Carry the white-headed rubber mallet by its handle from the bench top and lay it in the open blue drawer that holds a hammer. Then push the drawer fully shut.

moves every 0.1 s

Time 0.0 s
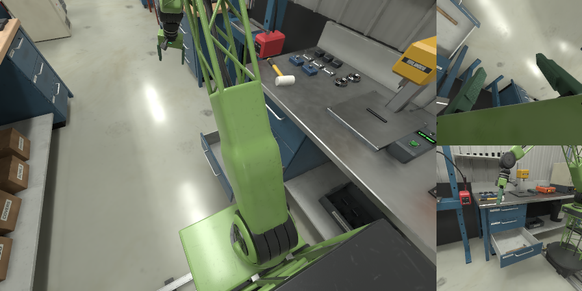C552 R440623491481596519402481499104e489499389

hold
B500502496
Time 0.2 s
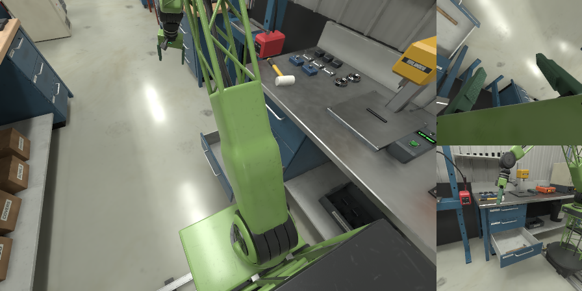C552 R440623491481596519402481499104e489499389

B500507485
B500513471
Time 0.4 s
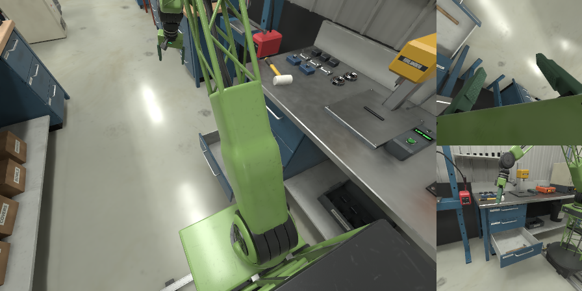C552 R440623491481596519402481499104e489499389

B500520457
B499526445
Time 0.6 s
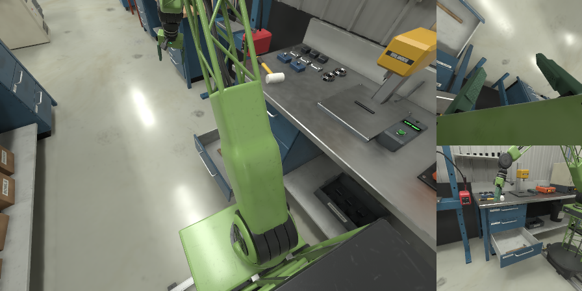C552 R440623491481596519402481499104e488499389

B498530436
B496532430
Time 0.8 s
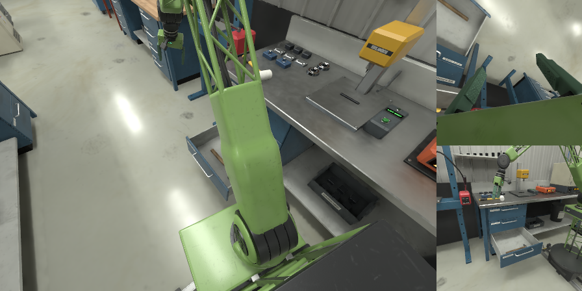C552 R440623491481596519402481499104e487499389

B494533428
B493533428
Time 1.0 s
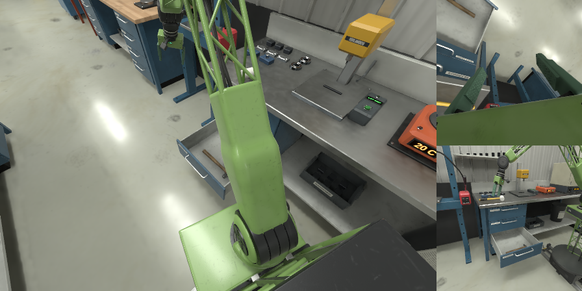C552 R440623491481596519402481499104e487499389

B491531432
B490527439
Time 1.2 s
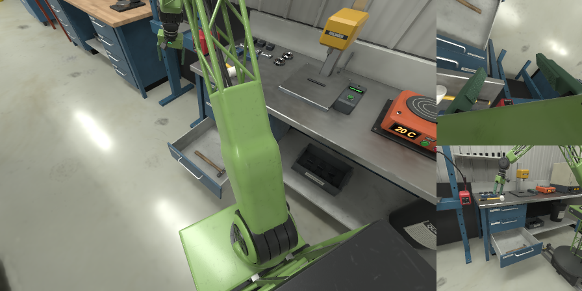C552 R440623491481596519402481499104e487499389

B491522449
B493516461
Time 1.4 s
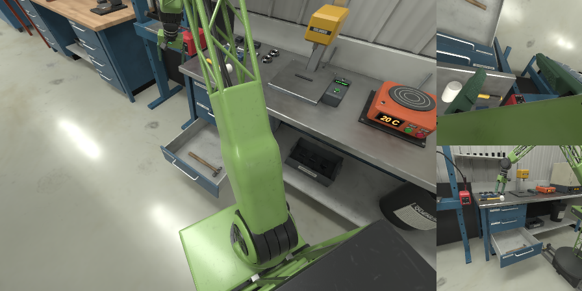C552 R440623491481596519402481499104e488499389

B495510475
B498504489
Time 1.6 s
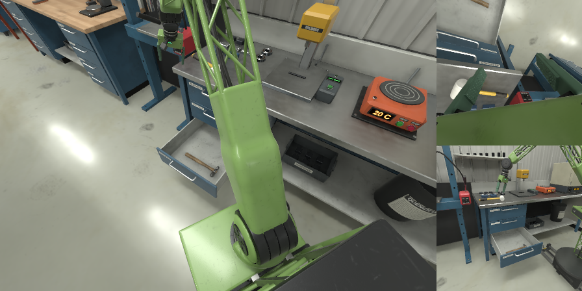C552 R440623491481596519402481499104e489499389

hold
hold
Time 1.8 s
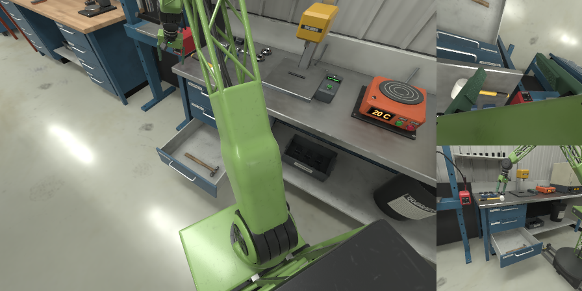C552 R440623491481596519402481499104e489499389

hold
hold
hold
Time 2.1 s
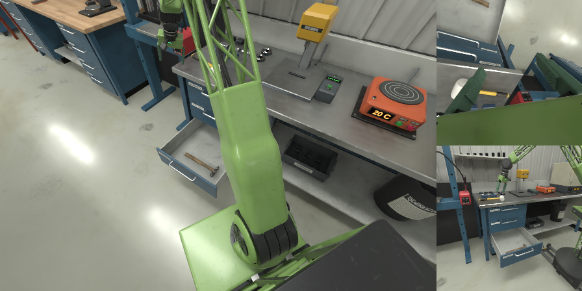C552 R440623491481596519402481499104e489499389

R501500502500502500500
R502501504499504501500
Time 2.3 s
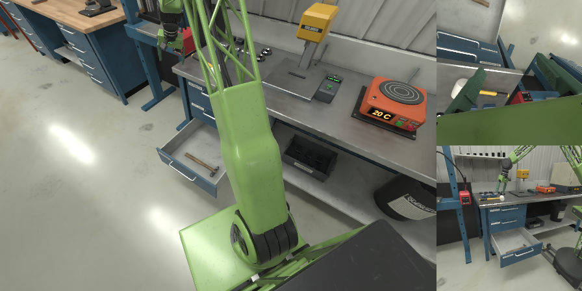C552 R440623491481596519402481499104e489499389

R503502508498507502500
R505503512498510503500
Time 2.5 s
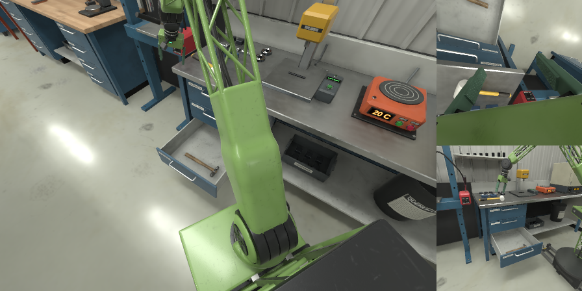C552 R440623493481596519402480505104e489500391

R506503516498513504500
R507504518497515504500
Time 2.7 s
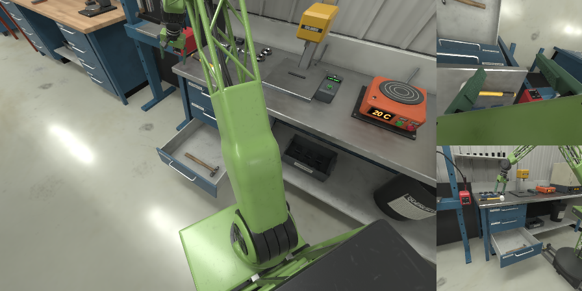C552 R441624495480596519403478512104e490502393

R507504519496517504500
R507505520497517505500
